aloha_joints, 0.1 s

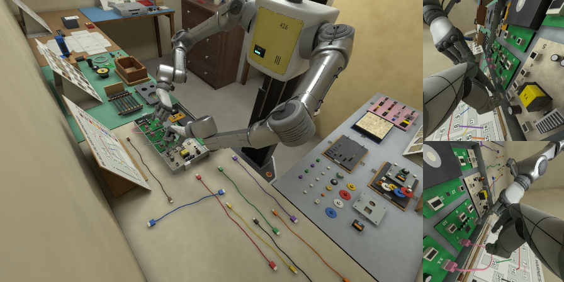R joints 25 54 -50 116 39 -33 -41, 625 -185 116, 70 1 -72, 0 100 0, 16, tips 15 27 134, 16 73 135, 6 46 80, -11 44 71. L joints 71 32 -110 87 -24 -21 64, 646 -48 66, 64 -4 -76, 1 100 -5, 5, tips 16 -35 134, 17 -64 136, 7 -49 68, -11 -47 60. Torso joints 820. Base. Camera 896 491 760, -47 -48 -74, -77 63 7
[1.240, 0.565, -1.929, 1.526, -0.425, -0.375, 1.109, 0.05, 0.016, -0.035, 0.134, 0.017, -0.064, 0.136, 0.007, -0.049, 0.068, -0.011, -0.047, 0.060, 0.443, 0.935, -0.866, 2.030, 0.676, -0.581, -0.714, 0.16, 0.015, 0.027, 0.134, 0.016, 0.073, 0.135, 0.006, 0.046, 0.080, -0.011, 0.044, 0.071, 0.820, 0.000, 0.000, 0.000]

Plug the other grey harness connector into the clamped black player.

[1.219, 0.556, -1.918, 1.508, -0.442, -0.371, 1.106, 0.00, 0.020, -0.073, 0.115, 0.026, -0.024, 0.112, 0.007, -0.049, 0.069, -0.011, -0.047, 0.060, 0.443, 0.938, -0.865, 2.031, 0.677, -0.581, -0.714, 0.16, 0.015, 0.027, 0.134, 0.016, 0.073, 0.135, 0.006, 0.047, 0.080, -0.011, 0.044, 0.071, 0.819, 0.000, 0.000, 0.000]
